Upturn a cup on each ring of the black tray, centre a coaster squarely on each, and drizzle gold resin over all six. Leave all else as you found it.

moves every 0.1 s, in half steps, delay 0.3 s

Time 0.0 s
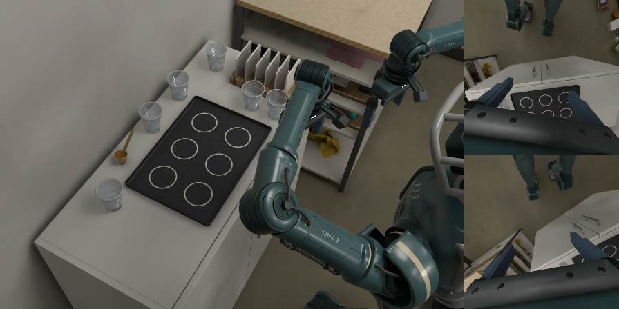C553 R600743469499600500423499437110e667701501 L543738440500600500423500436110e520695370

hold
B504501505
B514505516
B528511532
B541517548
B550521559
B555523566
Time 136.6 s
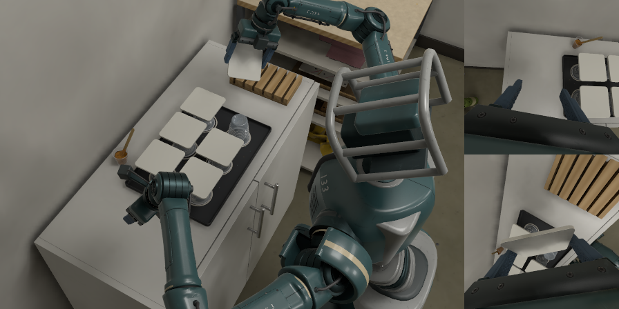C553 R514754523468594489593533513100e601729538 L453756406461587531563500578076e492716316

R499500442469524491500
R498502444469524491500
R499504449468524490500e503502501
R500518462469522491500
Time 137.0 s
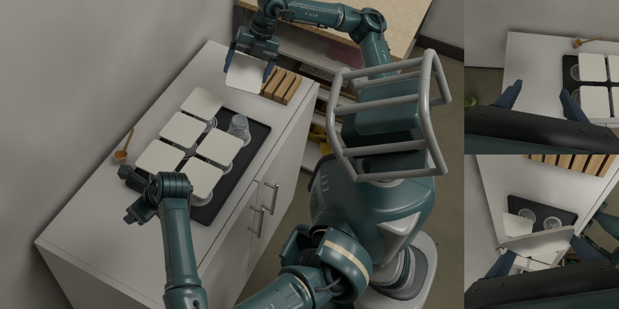C553 R514754510471592473596527490100e599730538 L453756406461587531563500578076e492716316

R500536477469522491500
R501556490469524491500
R501566497471522492500
R502562499478516495500
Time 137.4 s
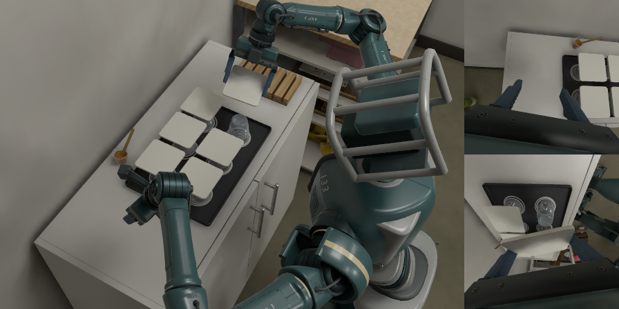C553 R514755500472586457594515469100e600731538 L453755406461586532563500578076e492716316

R500546500488508496500
R500524500
R500512500
hold
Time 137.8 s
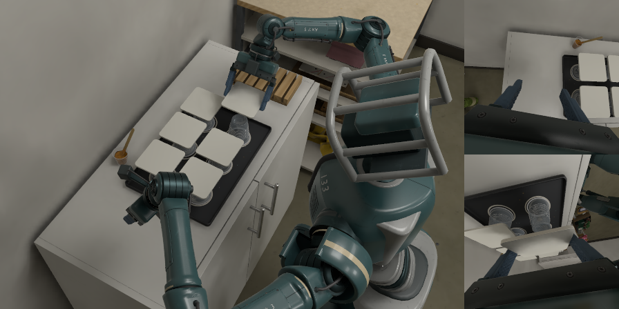C553 R514768498469577445588502453100e605738539 L453756406461587531563500578076e492716316

hold
hold
R497502495
R493508488
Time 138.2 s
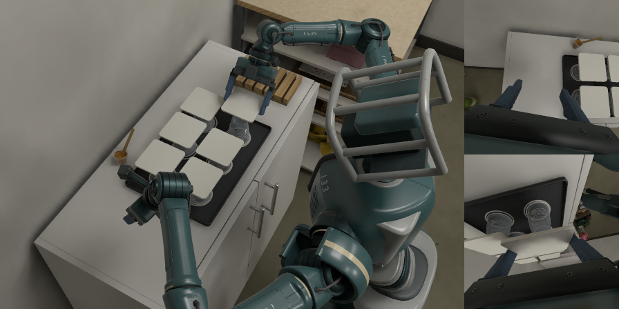C553 R514771498469577444588500452100e605739539 L453756406461586531563500578076e492716316

R489518474497500499500
R487528468
R489532474
R493530485
R497522495
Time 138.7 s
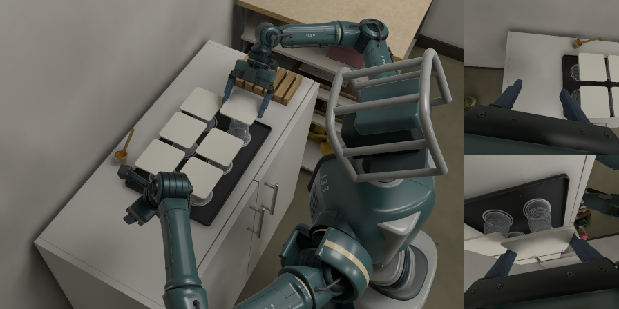C553 R513773496469577443588500452100e603740539 L453756406461586531563500578076e492716316

R499514498500500500510
R500506500502500499505
hold
hold
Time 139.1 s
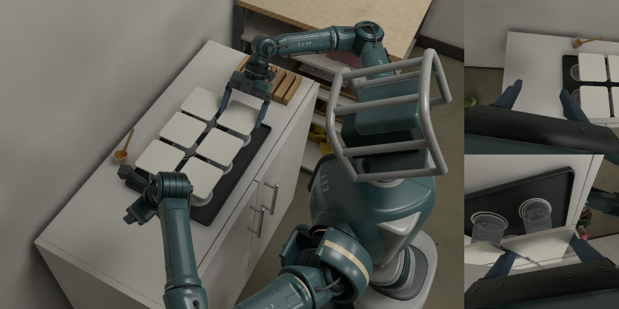C553 R511779492470576443588499452100e601742539 L453756406461586531563500578076e492716316

R500498500
R500490500
R500476500
R500448500
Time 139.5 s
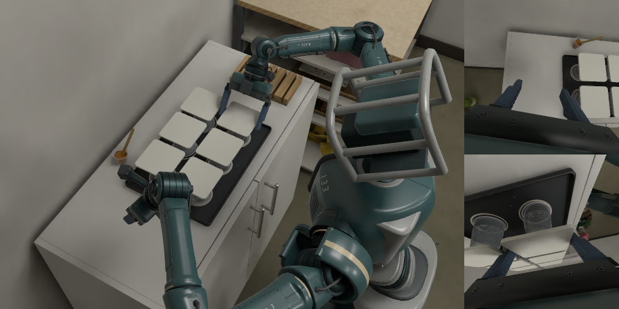C553 R511780492470577443588499452105e601742539 L453756406461586531563500578076e492716316

R497424499501500502500
R490414499507494507500
R479418497513486513460
R456442494518478517460e453466492
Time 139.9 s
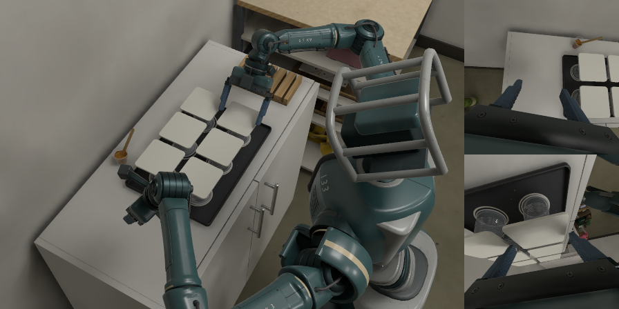C553 R511772492470577444588500452105e601740539 L453756406461587531563500578076e492716316

R435468491522476520460e436474488
R420488488523474521460
R413496488524474523460
R413502488524476523460
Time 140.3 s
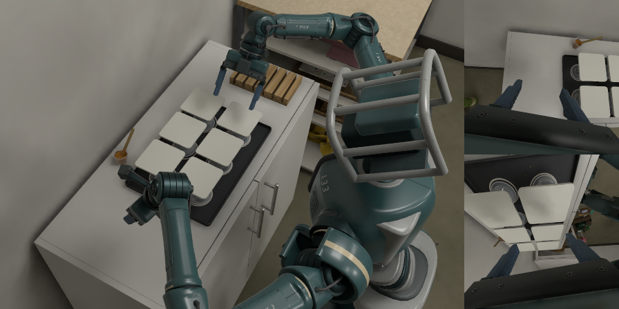C553 R505758491468579448592513463089e595734538 L453756406461586531563500578076e492716316

R413502488524476523500
R413502488522476524500
R413502488522476524500
R410500488524476523500
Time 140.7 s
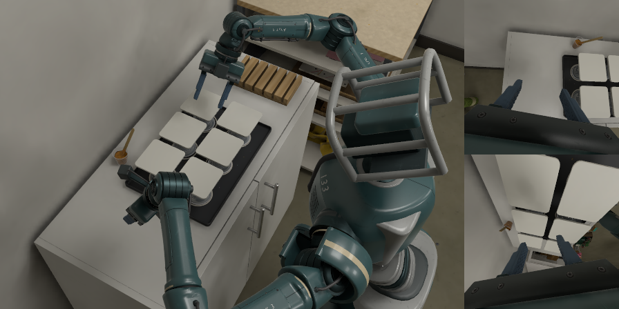C553 R489757489465582455594530482058e579731534 L453756406461587531563500578076e492716316

R413500488524476523500
R413500488524476523500
R414502490524476523500
R413502488524476523500
